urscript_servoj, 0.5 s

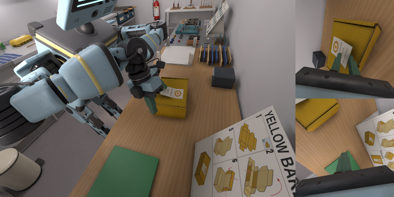R joints 141 49 -96 111 89 -92 -10, 524 -248 184, 29 -11 -95, 90 -31 31, 0. L joints 125 8 -97 113 52 -98 21, 495 -19 102, 69 7 -72, -72 -8 -69, 22. Torso joints 381. Base. Camera 645 -554 533, -31 68 -67, 94 33 -9
servoj([2.4567, 0.8475, -1.6781, 1.9325, 1.5572, -1.6078, -0.1735]) # right
rq_move(255) # right
servoj([2.1838, 0.1370, -1.6955, 1.9791, 0.9123, -1.7132, 0.3705]) # left
rq_move(204) # left
set_torso([0.381])
set_base([0.000, 0.000, 0.0000])

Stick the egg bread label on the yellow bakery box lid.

servoj([2.4558, 0.8483, -1.6788, 1.9328, 1.5565, -1.6067, -0.1740]) # right
servoj([2.1606, 0.1687, -1.5112, 1.6101, 1.3357, -1.6311, -0.0342]) # left
rq_move(223) # left
